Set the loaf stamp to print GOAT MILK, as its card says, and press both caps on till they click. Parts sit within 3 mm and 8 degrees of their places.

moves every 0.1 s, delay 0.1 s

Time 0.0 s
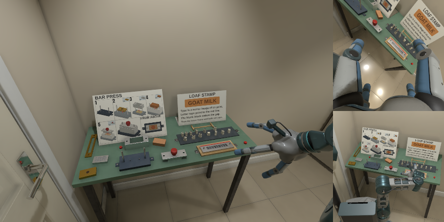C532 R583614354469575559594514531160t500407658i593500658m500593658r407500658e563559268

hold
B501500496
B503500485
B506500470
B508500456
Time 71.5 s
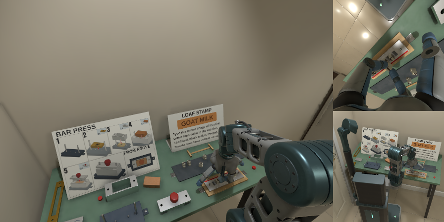C532 R558659360509598515463489592011t500484657i612500647m500515657r389500648e554559288

hold
hold
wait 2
R500502501499499500500
R500505501
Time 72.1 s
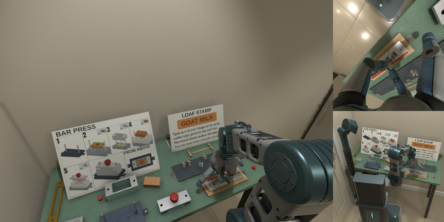C532 R558660360509598515463489592011t500484657i612500647m500515657r389500648e554559288

R501509501
R501510500
R501509500e504501505
R501507500e505501504
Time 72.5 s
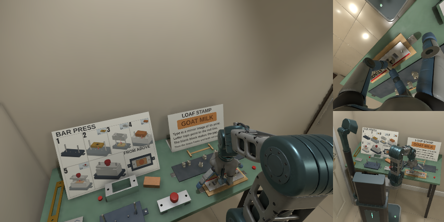C533 R558664360509599514462490592011t500484657i612500647m500515657r389500648e555559291

R501504500e503500503
R499502500e501500501
R499502498
R499501497
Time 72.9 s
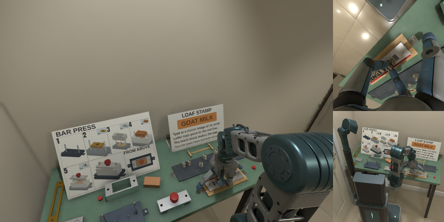C532 R558665360509599514462490592011t500484657i612500647m500515657r389500648e555559292

R499501498499500500500
R500501500497500502500
R502502502494500504500
R503503504492500505500
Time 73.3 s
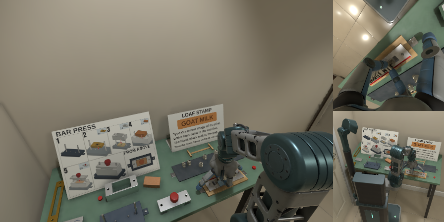C532 R558666360506599510462493592011t500484657i612500647m500515657r389500648e555559295

R502504504491500505500
R502504503493500504500
R501503502496500503500
hold
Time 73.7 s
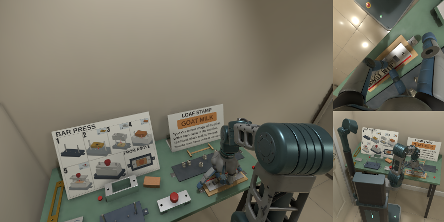C532 R559667361500600500462500593011t500484657i612500647m500515657r389500648e556560302

hold
hold
Rt500501499m500498499
Rt500501500m500500501
R500499500t500498500m500502500
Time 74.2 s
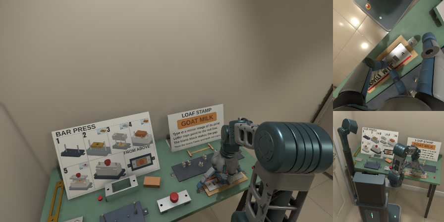C532 R559667361500600500462500593012t500484657i612500647m500515657r389500648e556560302

R500495500t500496500m500504500
R500488500t500493500i503500498m500507499r496500498
R501484501i508500495r492500494
R501488506500499499500t500497500i509500494m500504500r491500493
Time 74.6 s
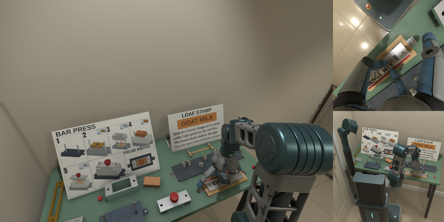C532 R559665361500600500462500593020t500480657i612500647m500519658r388500647e556560301

R502494514500498499500i508500494r493500494
R504498527500496500500i505500496r495500495
R507500540500494500500i503500497
R509501552501493499500i502500498r498500498
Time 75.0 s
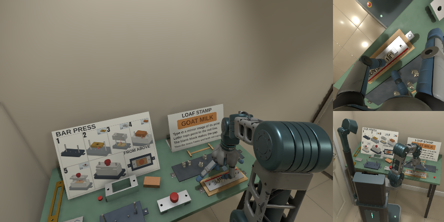C532 R560661367500600500459500591026t500477657i622500640m500523657r378500640e556560305

R509501559501492498500
R509500560502491498500i501500499r499500499
R509500556502492498500
R507501544502494499500
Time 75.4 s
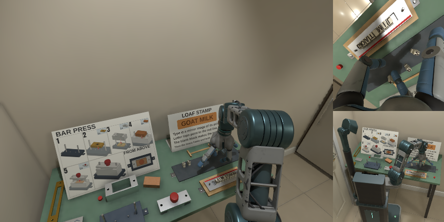C532 R564662393502600501447500585026t500477657i624500639m500523657r376500638e555568329

R505503531501496499500
R503504517501497499500
R501504507
R500502502
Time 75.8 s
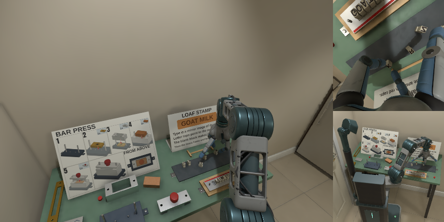C533 R566663404502600501443501582026t500477657i624500638m500523657r376500638e555572337

hold
hold
hold
hold
R499505500
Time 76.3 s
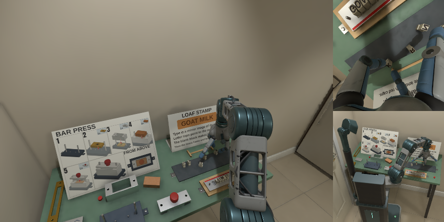C532 R566663405503600502443500582026t500477657i624500638m500523657r376500638e555573337

R499509500
R499511500e503505502
R500510500
hold
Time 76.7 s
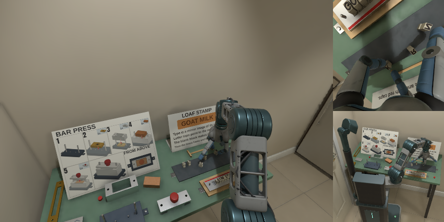C532 R566667405503600502443500582026t500477657i624500638m500523657r376500638e555574338

hold
R500500500
hold
Rt500505500m500495500
hold
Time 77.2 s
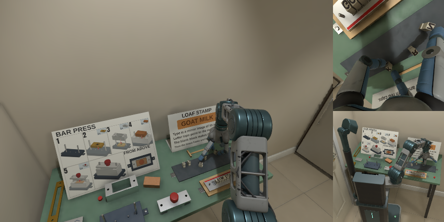C532 R566668405503600502443500582026t500477657i624500638m500523657r376500638e556574338

R500501500t500505500m500495500
Rt500505500m500495500
Rt500505500m500495500
Rt500505500m500495500
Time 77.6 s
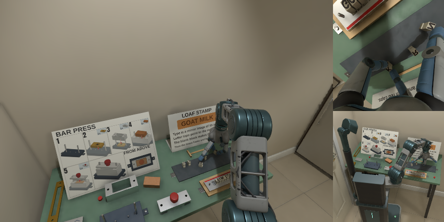C532 R566668405503600502443500582013t500485658i624500638m500516658r376500638e556575338

Rt500501499m500497498
Rt500502498i498500502m500495497r502500502
R499498500i496500504r504500504
R499489500t500505498i495500504m500494497r505500504
R500481500i496500504m500494498r507500505
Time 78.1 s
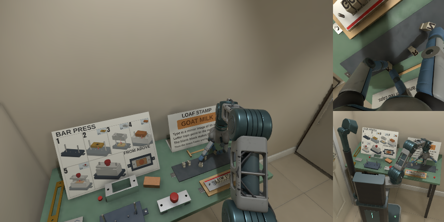C532 R566668405503600502443500582011t500485657i621500641m500515657r378500640e555574338

R500477499500501500500i497500503r507500505
R499478497i495500504r504500503
R496486489501501499500t500504499i498500502m500493497r502500502
R493494479502503499500r502500502
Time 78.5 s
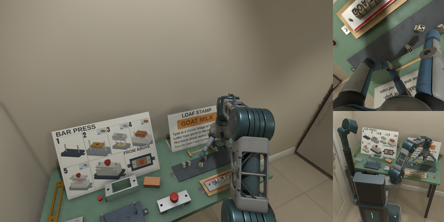C532 R566659405503600502443500582011t500486657i617500644m500516658r385500645e555572335

R489498465503505498500r503500502
R485499452504506498500
R482500443505507498500
R481500439505508498500
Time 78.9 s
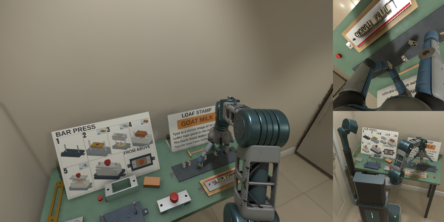C532 R561658391506600507448497586011t500486658i616500645m500516658r388500647e553564320

R481500441505508498500
R483500445504507498500
R486500456503506498500
R490500469501504499500
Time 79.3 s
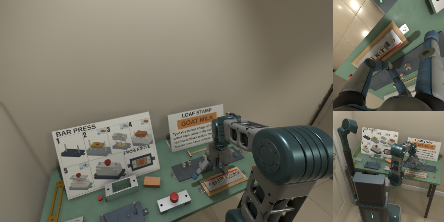C532 R554658366511598515458491590011t500486658i616500645m500516658r388500647e553559294

R494503482500502500500e508501487
R497505492
R499505497
R499503501
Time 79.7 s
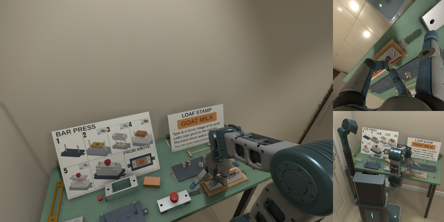C532 R551659357513598517462489592011t500486658i616500645m500516658r388500647e556559286

hold
R500500500
hold
hold
hold
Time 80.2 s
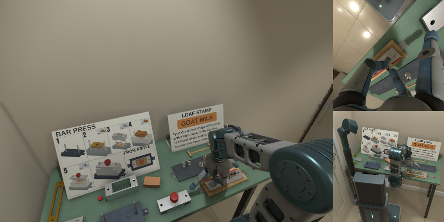C532 R551660357512598516462490592011t500486658i616500645m500516658r388500647e556559287

R501502500
R501505500
R501508500
R501510500
R501509500
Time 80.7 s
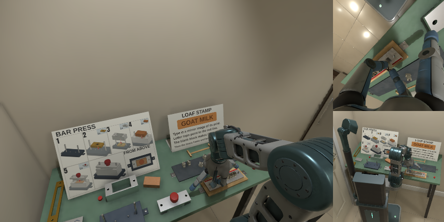C532 R551662357512598516462490592011t500486658i616500645m500516658r388500647e556559288

R501507500
R500505500
hold
R499501498
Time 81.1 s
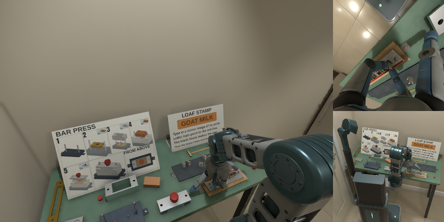C532 R552665357512598516462490592011t500486658i616500645m500516658r388500647e555559290

R498501497
R499501498499500501500
R500501500497500502500
R502502502494500503500
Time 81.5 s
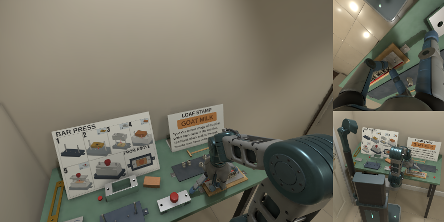C532 R551665356512598516462490592011t500486658i616500645m500516658r388500647e555559290

R503503504491500505500e502503518
R503504505491500505500
R503504503493500505500
R501503502496500503500
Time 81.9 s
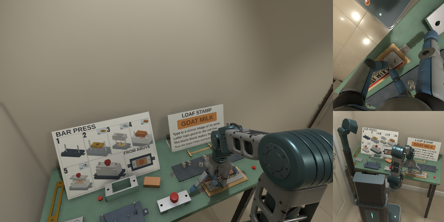C532 R552667358506600505462498593011t500486658i616500645m500516658r388500647e555560296

hold
hold
hold
Rt500503499m500495498
